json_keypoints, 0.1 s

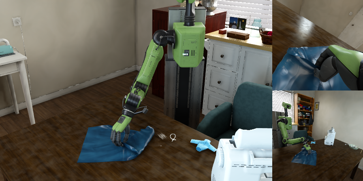R 612 -367 19, 13 4 -99, 74 -67 7, 6, tips 17 42 119, 20 60 123, 4 66 123, -12 67 122. Camera 1775 -226 857, -90 -5 -42, -5 100 -2
{"arm": {"points": [597.0, -371.8, 137.5, 602.7, -358.2, 17.7, 621.7, -375.5, 19.4], "thumb": [16.8, 42.0, 119.1], "index": [20.4, 59.9, 122.9], "middle": [4.5, 65.6, 123.4], "ring": [-12.1, 66.8, 121.7]}}

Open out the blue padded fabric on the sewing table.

{"arm": {"points": [592.3, -370.5, 137.0, 602.4, -358.8, 17.6, 617.2, -372.2, 19.2], "thumb": [17.2, 49.5, 116.5], "index": [20.5, 53.1, 121.0], "middle": [4.5, 60.2, 122.4], "ring": [-12.1, 62.3, 121.7]}}
